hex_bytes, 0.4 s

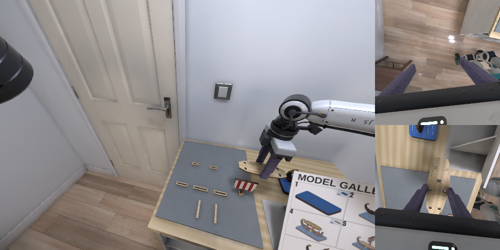R 288 411 305, -1 100 0, -25 0 -97, 59. L -527 224 114, 0 100 0, 99 0 11, 128. Base. Camera 592, 0 57 82, 100 0 0

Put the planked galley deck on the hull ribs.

C876227C1800800800A1E800800800800800800000800800800
